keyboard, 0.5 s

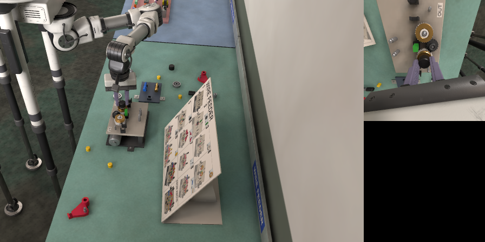R -168 906 1035, 1 100 0, -98 1 -18, 25. Base. Camera 1016, 5 69 72, 100 -7 0

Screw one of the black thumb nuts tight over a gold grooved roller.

> w1 i1 e56 j1 x6
